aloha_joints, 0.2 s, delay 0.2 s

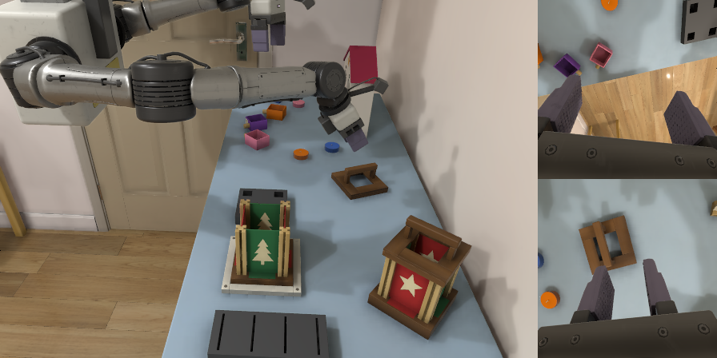R joints 101 32 -107 71 -92 53 27, 735 -211 171, 51 14 -85, 27 -96 0, 36. L joints 103 16 -76 85 100 -100 -128, 529 -1 323, 6 -13 -99, -36 -93 10, 94. Torso joints 503. Base. Camera 571 -1062 617, -3 83 -55, 100 5 1
[1.790, 0.276, -1.326, 1.489, 1.747, -1.741, -2.243, 1.00, 1.756, 0.556, -1.862, 1.241, -1.604, 0.927, 0.469, 0.38, 0.503, 0.000, 0.000, 0.000]

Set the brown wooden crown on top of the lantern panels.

[1.789, 0.276, -1.325, 1.490, 1.747, -1.740, -2.242, 1.00, 1.621, 0.348, -1.818, 0.952, -1.568, 0.858, 0.306, 0.38, 0.503, 0.000, 0.000, 0.000]
